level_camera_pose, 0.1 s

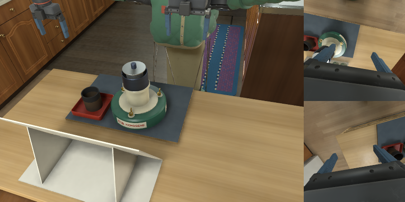R -438 439 916, 0 100 0, 94 0 -34, 110. L 91 369 714, 0 100 0, 94 0 -34, 110. Camera 663, -4 68 73, 100 6 0
R390610479500600500594500466110 L523592428500600500594500466110

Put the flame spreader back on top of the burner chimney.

done
